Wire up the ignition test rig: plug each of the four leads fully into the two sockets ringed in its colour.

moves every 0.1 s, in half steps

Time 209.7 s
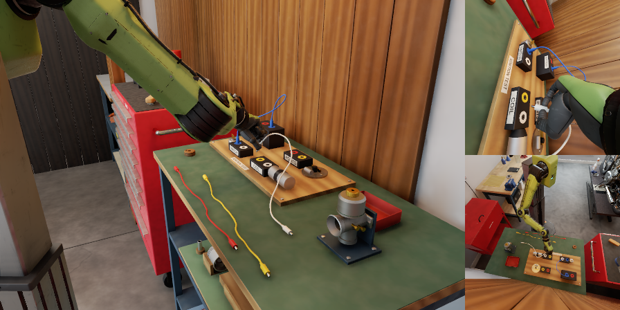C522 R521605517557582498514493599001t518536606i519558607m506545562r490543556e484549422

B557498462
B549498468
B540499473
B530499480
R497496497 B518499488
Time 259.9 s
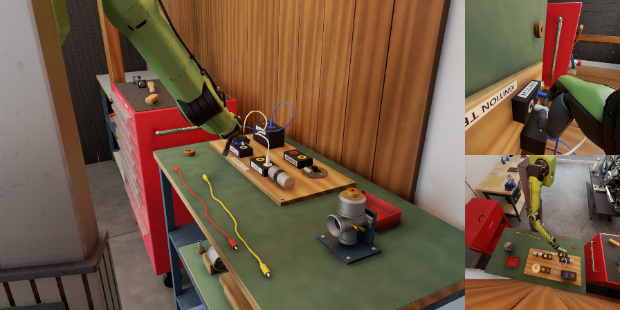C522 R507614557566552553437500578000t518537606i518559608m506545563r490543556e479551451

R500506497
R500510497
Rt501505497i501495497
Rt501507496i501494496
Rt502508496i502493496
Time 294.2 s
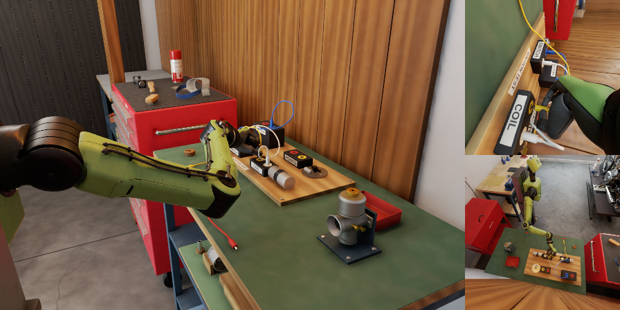C522 R521614527585553507496494600000t517536606i519558608m506545563r490543555e487597427

R500508500
R502508499
R502508499t502506497i501494497
Rt502507496i501493496
Rt502509496i501492496
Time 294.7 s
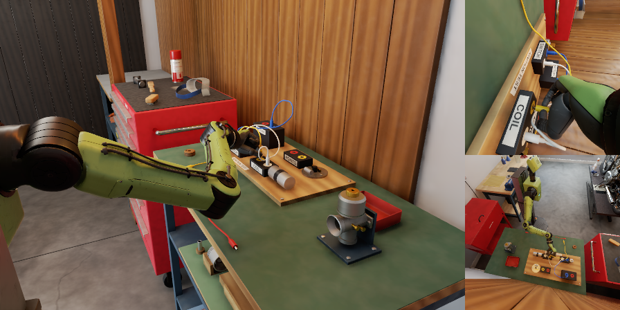C522 R521615527585553507495494600000t516536606i518558608m506545563r490543555e487598426

Rt502510495i502491495
Rt502511495i502490495
Rt503511494i502489494
Rt503514493i502487492r500500501
R503506500t504521487i504480487m500500501
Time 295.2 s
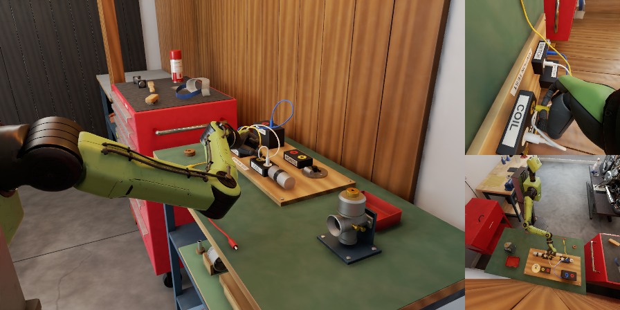C522 R521615527585553508495494600000t516537606i522558608m506545563r490543556e487598426

R503508500500498500500t505523485i504478484
R502512499t505523484
R502510499t507523484i503477482
R503514500500498500500m500500499
R504516499
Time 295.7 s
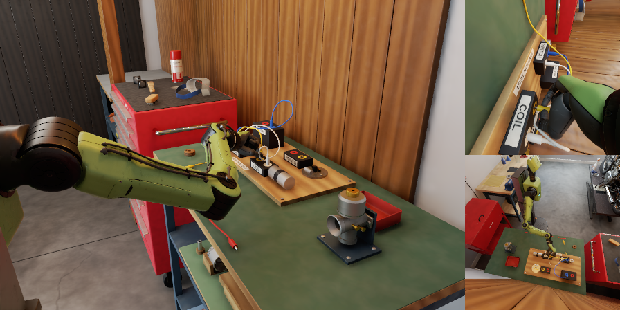C522 R521616526585553509493493600000t514538605i519558609m506545563r490543556e487598426

R504518499
R504522499498498501500
R504524499
R506526501497498500500
R504528499
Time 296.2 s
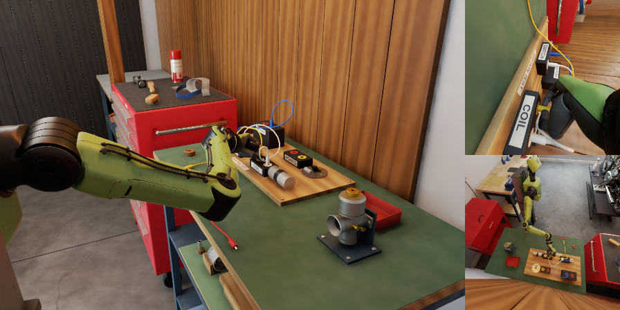C522 R521618527585552511492493599000t513538605i518558608m506545562r490543556e487598425

R504522499498498501500
R506522498498500501500
hold
R504516499
R503512500i506477483
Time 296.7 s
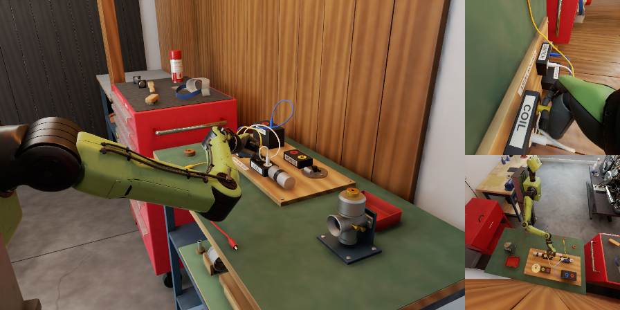C522 R521618526584552511492493599000t513538605i518558608m506545562r490543556e487598425

R503508500497502500500t507517490i504482488m500499503r500499502
R501502502498504501500t505505497i501494495m500498507r500497506
R501498502t505494501i500504499m500500508r500499507
R501496502m500501507r500499506
R500494500t503492502i499506501m500500505r500499505
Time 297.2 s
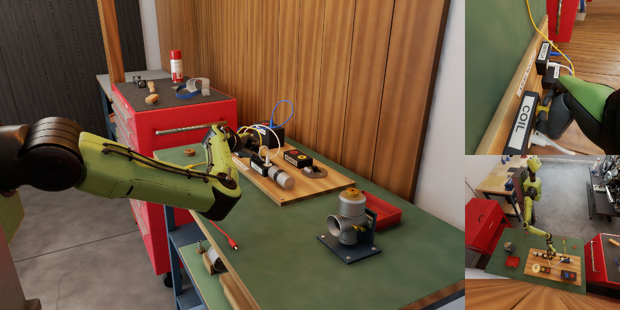C522 R521617527584553509494494600005t518533606i518561607m507544571r490541564e487598426

R500492500i499504501m500499504
R499492498t500498500i500502500m500500502
Rm500500501
R500500500i500499500
hold
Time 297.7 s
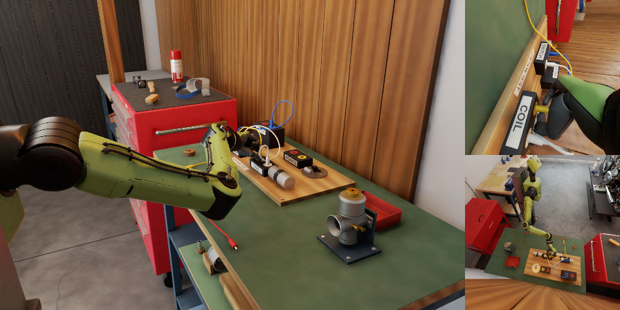C522 R521616527584553509494493600009t518530606i518564608m507544574r490540566e487598426

R500500500
R502496499500502500500
R503494500
hold
hold
Rt500504500i501496500
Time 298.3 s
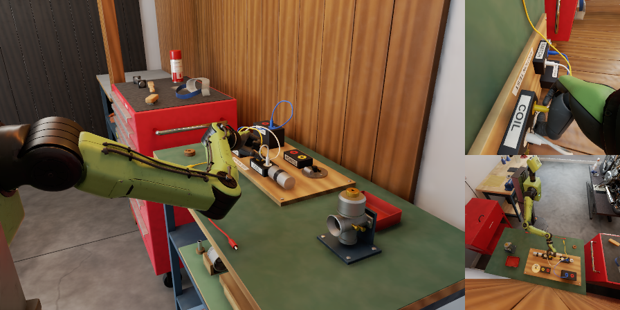C522 R521616527585553508494493600008t518530606i518563608m507543574r490540566e487598426

Ri501495500
Rt500504500i501495500
Rt499503500i500495500
Ri499500500
Rt500499499i500497498
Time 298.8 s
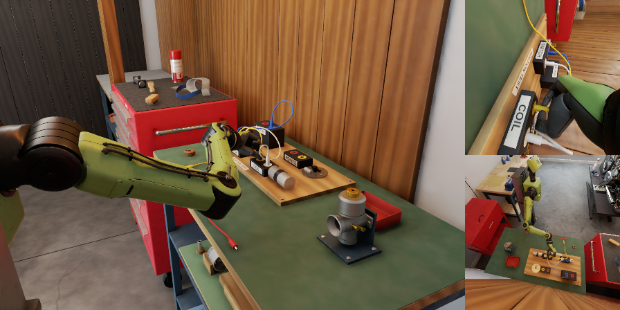C522 R521616527585553508494493600002t518534607i518559609m507543574r490540566e487598426

Rt501505497i502493496m500500498r500500498
Rt501509495i502488494m500500497r500500497
Rt501511495i502488494m500500497
Rm500500497r500500497
Ri502489494m500500497r500500497
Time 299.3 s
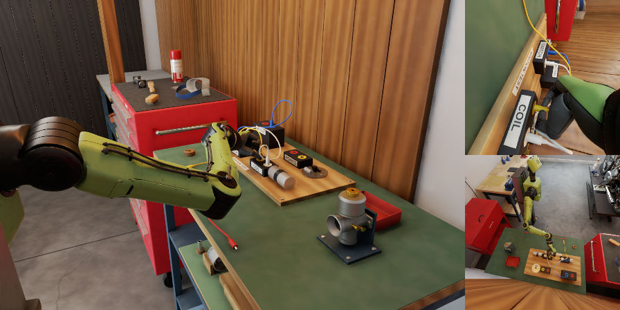C522 R521616527585553508495493600000t518535606i519556607m507544571r490540563e487598426

Rt501511494m500500497
Rm500500497r500501497
Rt501514492i503486492m500500497
R502506499t502521487i504480486m500500497r500501497
R502510499t503523485i505478484m500500497
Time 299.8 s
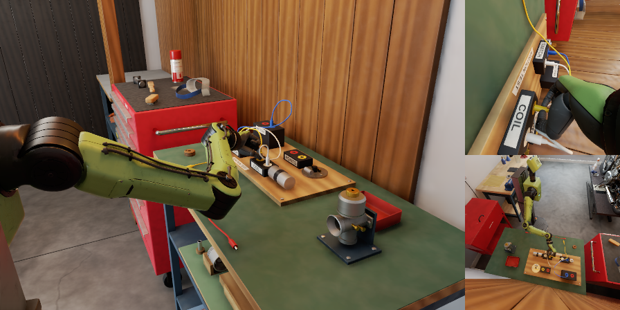C522 R521616527585553508494493600000t518535606i519556608m507544566r490541559e487598426

R502514499500498500500t503524484r500501498
R502516499i505477483m500501498r500501498
R503518497
R506520498497500500500r500501499
R506522498
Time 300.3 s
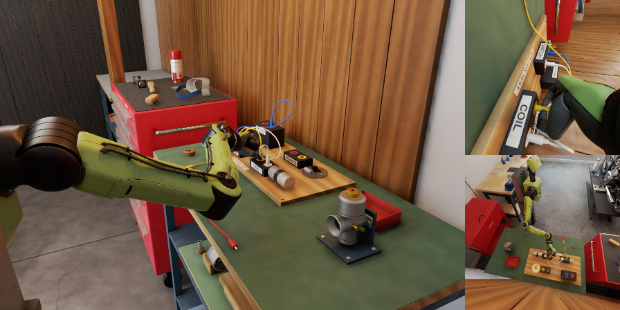C522 R521616527585552510493493599000t516536606i518557608m507545563r490542556e487598425

R507524499
R507526499498498501500
R507528499
R509530498
R509532498
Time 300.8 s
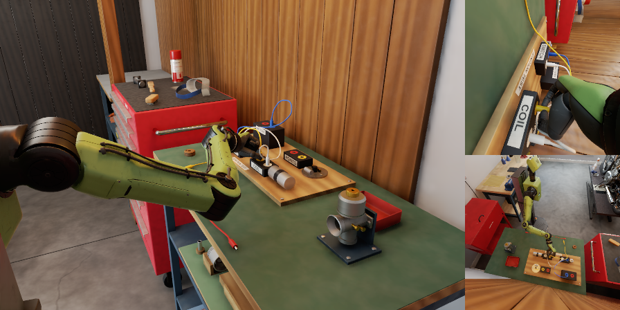C522 R521617527584552511492492599000t514537605i518557608m507545563r490543556e487598425

R510530497496500501500
hold
R509522498
R507516499496502501500t507522486
R506510501t506516491i504482488m500500502r500499502
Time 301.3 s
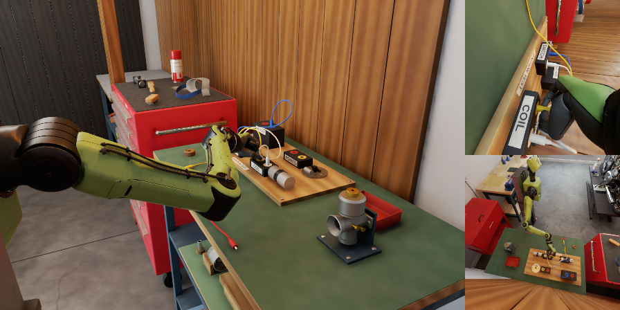C522 R521617527584553510493493599000t514537605i518557609m507545563r490543556e487598425

R506506501497502500500t505506497i502494495m500499507r500499505
R506502501497502500500t504496501i500505499m499499509r501496507
R503498500m499500506r501498507
R501496502500502500500t503493502i498507500m500500505r500499506
R500492500500502500500
